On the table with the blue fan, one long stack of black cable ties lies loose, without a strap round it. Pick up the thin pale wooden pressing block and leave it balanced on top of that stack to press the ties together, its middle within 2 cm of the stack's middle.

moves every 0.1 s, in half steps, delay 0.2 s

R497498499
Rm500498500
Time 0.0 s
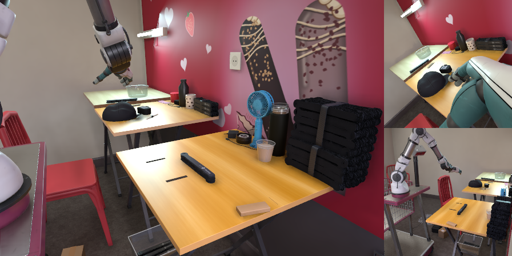C518 R423528490429555545554500584096t515488623i521606624m504606625r487607622e435428384

Ri498500500m500481499r500489501
Ri496500500m500456485r500458494
Ri495500500m502445462r502437467
Rm502458456r503449447
Ri498500500m502482469r502477457
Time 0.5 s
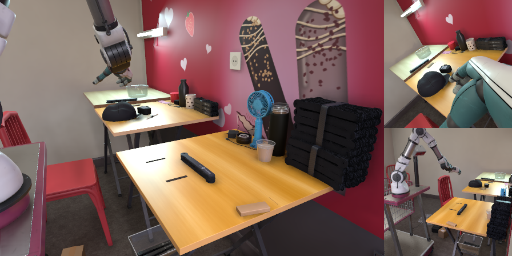C518 R423528490429555545554500584086t515488623i518605624m504573618r487578620e435428384

Rr501496479
Rm500499494r500499493
Rt500501500i500499500m500500495r500500495
R511498490499498498500t500512501i500489501
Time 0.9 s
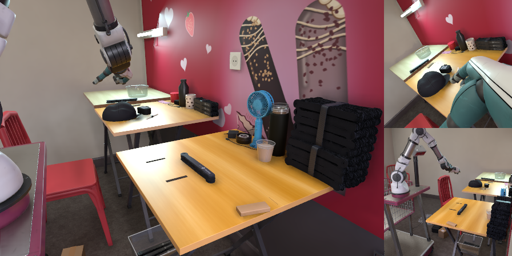C518 R423528490429555545554500584072t515488623i516605624m506544579r490540571e435428384

R529500474501496496500t500514501i500488501
R553504455501494489500t500515501i500485501
R570506443499492485500t500503501i500496501
R580508436501490483500t500511501i500488501m500500498r500500498
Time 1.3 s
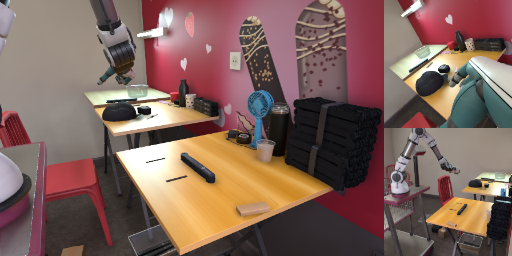C518 R427529486430556544552499585054t515500624i516594625m506544574r490540566e436428382

R586510430500488481500t500504500i500496500m501500500r500500499
R586510428500488481500t500510500i500491500m500500499r500500499
R586510428500488481500t501520498i501482498m500500497r500501498
R586512430499488479500t500501500i500498500m500500501r500500501
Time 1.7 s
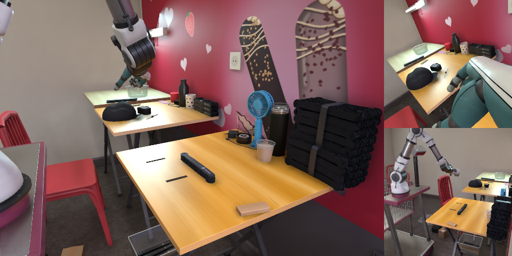C518 R444531472435565539546493589040t515509625i516584626m506544573r490540565e441427376

R586512430499488479500t499493499i499508499
R583512431498488480500t499488500i499513500
R584514430497488478500
R586516430499488477500t500498500
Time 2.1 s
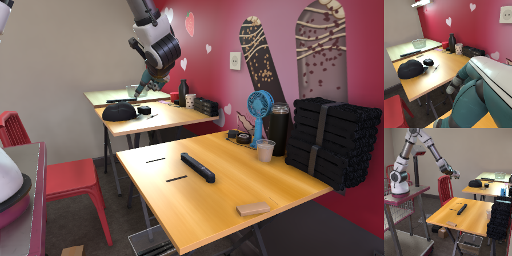C518 R462535457441574534537487592036t515511625i515582625m506544574r490540566e446427371

R584516430499488477500e527510491
R584518430498488475500
R583518433498488475500
R584522430498488475500
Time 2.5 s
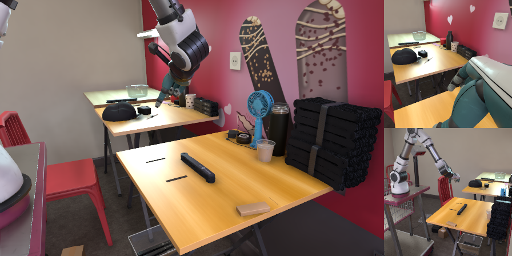C518 R480539442451583529527483595042t515508624i515585625m506544574r490540566e451428367

R583522431498488473500
R581524433495488472500
R581526431495486472500
R583530431497486472500
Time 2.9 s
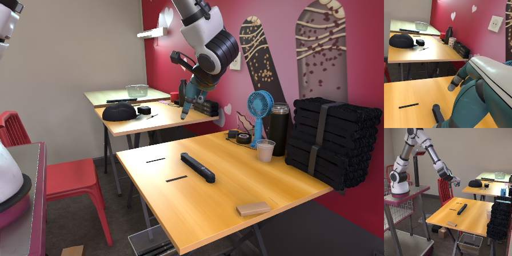C518 R498544428465591524515480597042t515508624i515585625m506544574r490540566e458431365

R579532434496488470500
R577536435495486466500
R574540436494486464500
R570544439494486462500
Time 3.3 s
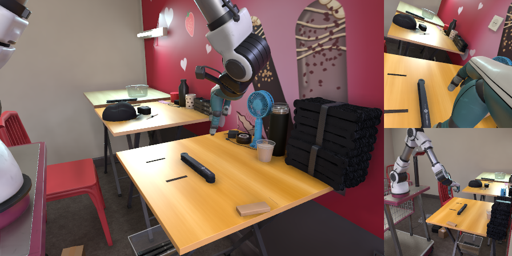C518 R516551413483597519502481598042t515508624i515585625m506544574r490540566e466435362

R562546444494486462500
R557548450492484463500
R548552455492484463500
R539560464493486466500
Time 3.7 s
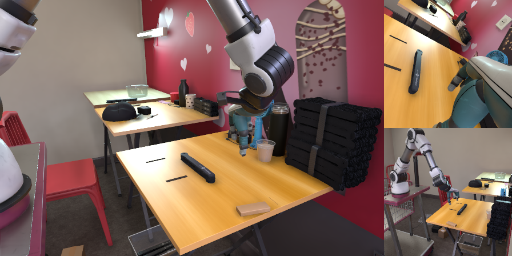C518 R531561400507599514487487598042t515508624i515585625m506544574r490540566e473439359

R533572466494488468500
R522570476495492478500
R509556489
R501534497
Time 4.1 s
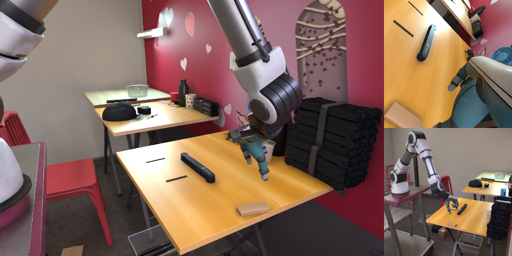C518 R540574393527596511475496597042t515508624i515585625m506544574r490540566e481446357

R498512501
hold
hold
hold
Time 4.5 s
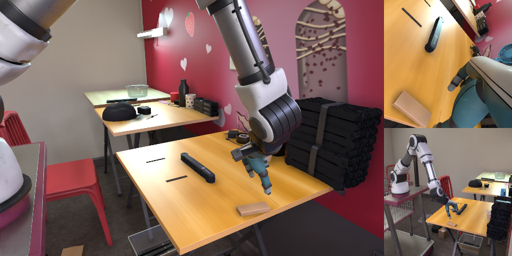C518 R541581392529595511475497597042t515508624i515585625m506544574r490540566e486451356

hold
R496494501
hold
R496494501
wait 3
R492514496t500505500i500495500
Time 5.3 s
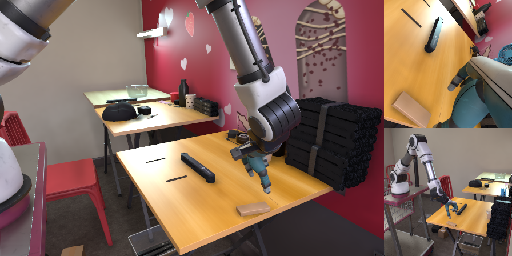C518 R541580392529595511475497597042t515508624i515585625m506544574r490540566e486450356

R487532492
R484548490i500495500
R487552492499500498500t500503500i500495500
R490552495t500503500
R493546498t500503500i500497500
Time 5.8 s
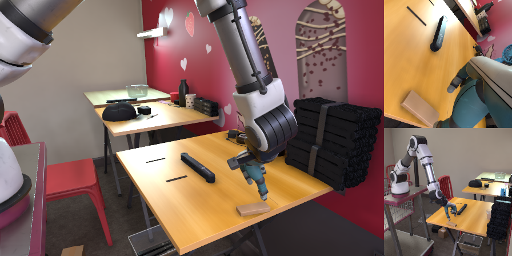C518 R539586391529595511475497597035t515512624i515581625m506544574r490540566e489454355

R496530499t500504500
R498518501i500495500m500500499
R498506501i500499500m499500500
R498502501
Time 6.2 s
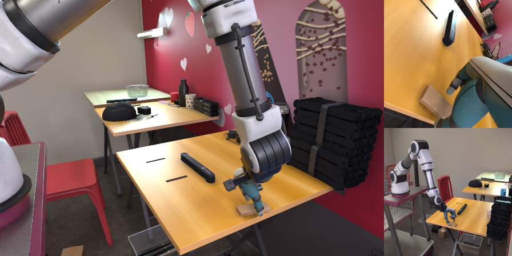C518 R538596390529595510475497597030t515515624i515577625m506544574r490540566e494460355

Ri500502500
hold
Rt500506500i500494500m501500500
Rt500512500i500488500
Rt500503500i500496500
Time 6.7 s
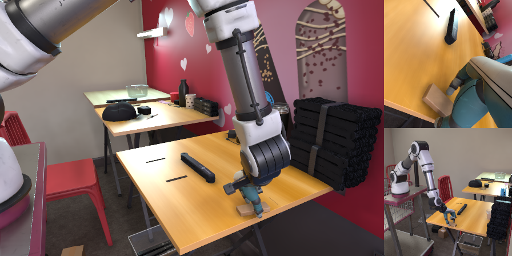C518 R538598390530595510475497597027t515517624i515576625m506544574r490540566e495461355

Rt500506499i500495499m500500499r500500499
Rt501510497i501490497m500500497r500500497
Rt502516496i502485496
R498494501t501514497m500500497r500500497
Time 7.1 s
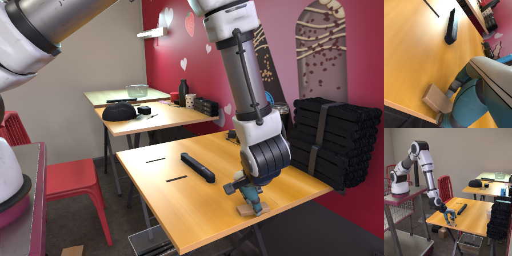C518 R538598390530595510475497597017t515524624i515569625m507544574r490540566e495461355

R498484501m500500497r500500497
R496472501m500500497
R492456509501506497500m500500497r500500497
R487442517504514494500m500500497r500501497
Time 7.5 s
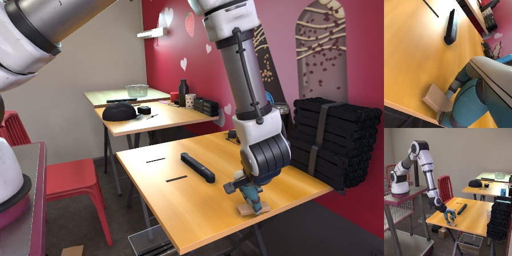C518 R538597390530595510475497597013t515527624i516567625m507544570r490540562e494460355

R481444525508524491500
R478456530510532491500m500500497r500501498
R473468538510536491500
R468472544510538491500m500500497r500501498
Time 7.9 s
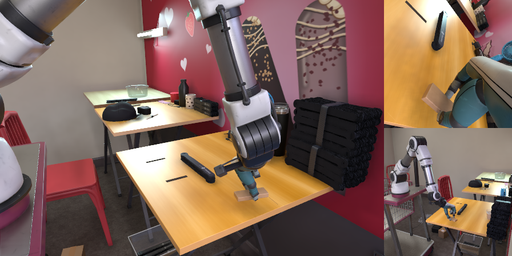C518 R536587393534594510483495599013t515527624i516567625m507544567r490541558e488452354

R464476552510538492500
R462480557511540494500
R459484566510540497500m500501499r500501499
R454488572508540499500
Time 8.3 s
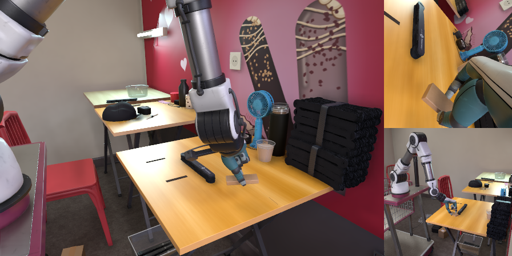C518 R531582401541591507509489599013t515527624i516567625m507544563r490542556e481447360

R450492579506540500500
R449494582505540503500
R448498585504540505500
R448500586502540506500
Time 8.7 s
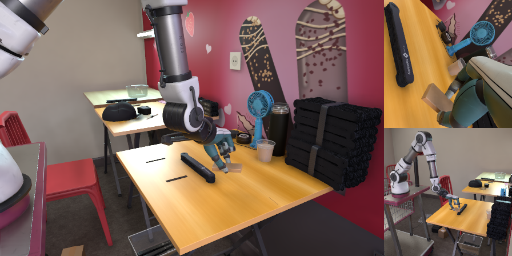C518 R523580415543590500536483592014t515527624i516567625m507545562r490543555e473445376

R452504583501540508500
R453506581499540509500
R457510573497540511500
R462512565496538512500
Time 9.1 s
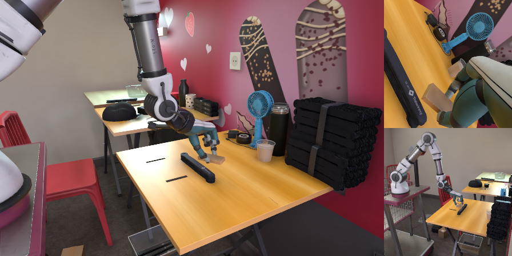C518 R513581432537592491561484578014t515527624i516567625m507545562r490543555e459445394

R469514554493536511500
R478514541493530511500
R484516528494522508500
R492514515496516506500
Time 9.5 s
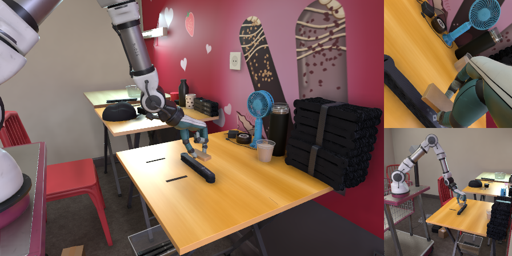C518 R505584445525595479580492559014t515527624i516567625m507545562r490543555e444449410

R496508506
hold
hold
hold
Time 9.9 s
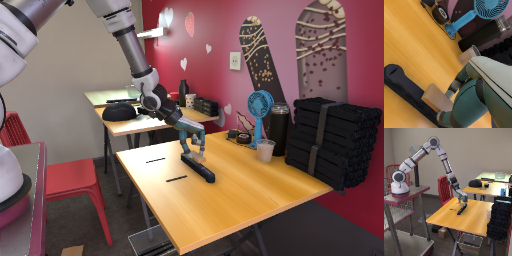C518 R502587449518595474587497549014t515527624i516567625m507545562r490543555e437453417

hold
hold
R501498497
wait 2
R499496498
hold
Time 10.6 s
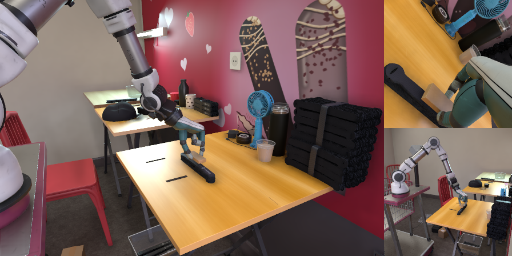C518 R503587449518595474587497549014t515527624i516567625m507545562r490543555e437453417

R499498498500502500500
R497504499
R498510501500504500500
R500514500
R500514500
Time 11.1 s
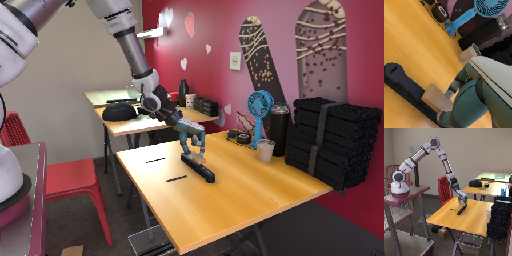C518 R503588449518595474588497548014t515527624i516567625m507545562r490543555e438454417

R497512499
R497506499
hold
R499498498
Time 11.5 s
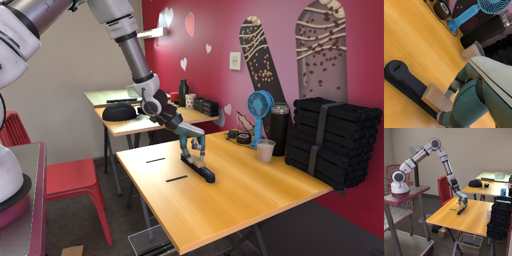C518 R503591449517595473588497547014t515527624i516567625m507545562r490543555e438456419

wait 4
R498498501t502513497
hold
hold
hold
Rt501507499i500494499
Rt499500500i500499500
Rt500498500i500502500
Rt500496500i500504500
Rt500491500i500509500m500499503r500499503
Rm500499507r500498506
